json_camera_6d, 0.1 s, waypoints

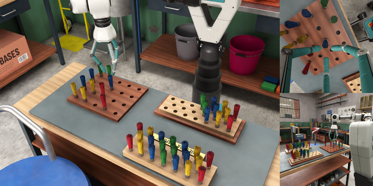R -120 -94 1197, 7 78 63, 100 -2 -8, 29, tips 0 -22 200, 18 10 200, -18 10 199. Base. Camera 1659, -6 -77 -63
{"arm": {"position": [-0.120, -0.094, 1.197], "rotation": [0.046, -0.631, 0.775, 0.997, -0.023, -0.077], "gripper": 0.029, "thumb": [0.000, -0.022, 0.200], "index": [0.018, 0.010, 0.200], "middle": [-0.018, 0.010, 0.199]}, "base": [0.000, 0.000, 0.000]}

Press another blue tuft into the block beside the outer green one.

{"arm": {"position": [-0.127, -0.086, 1.209], "rotation": [0.045, -0.634, 0.772, 0.997, -0.018, -0.073], "gripper": 0.029, "thumb": [0.000, -0.022, 0.200], "index": [0.018, 0.010, 0.200], "middle": [-0.018, 0.010, 0.200]}, "base": [0.000, 0.000, 0.000]}
